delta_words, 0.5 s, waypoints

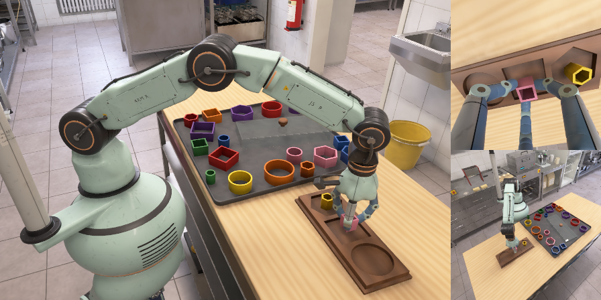R 292 646 651, 0 100 -1, 44 1 90, 31, tips 0 -24 146, 20 11 146, -20 11 146. Base. Camera 705, -1 56 83, 100 1 0

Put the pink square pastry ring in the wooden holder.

R down 14 tipaway 0 open 5t500497500i503501500m497501500 B500500500
